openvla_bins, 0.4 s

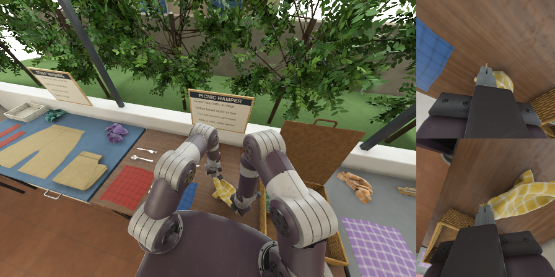R 152 371 727, 0 66 75, -50 -65 57, 3. L 32 244 921, 0 66 75, 97 -19 16, 2. Base. Head 15 48. Camera 957, 0 -67 -75

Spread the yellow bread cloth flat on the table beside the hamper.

123 106 102 128 128 128 15 119 97 95 128 118 119 0 128 128 128 128 128
